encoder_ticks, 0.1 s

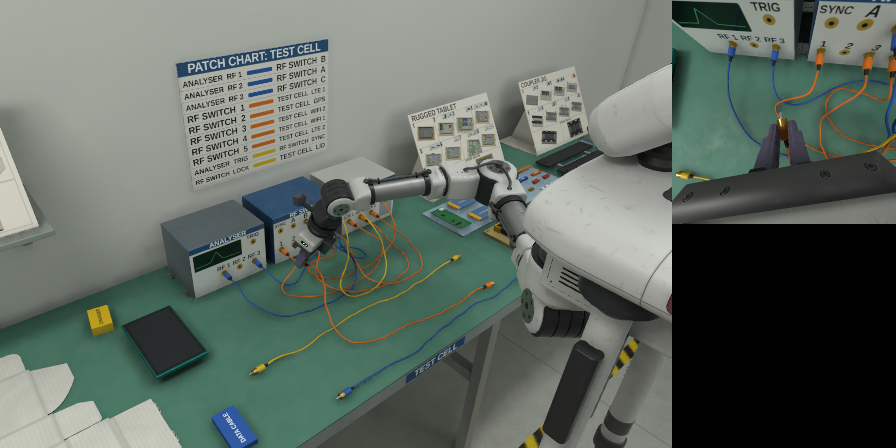R joints 39 100 -90 106 80 -70 49, 800 155 912, 39 16 -91, 36 -93 0, 13. Torso joints 587. Base. Camera -65 755 1666, 66 -54 -52, -62 -78 2
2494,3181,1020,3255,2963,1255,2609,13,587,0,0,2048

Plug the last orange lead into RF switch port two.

2490,3177,994,3189,2944,1253,2657,0,587,0,0,2048
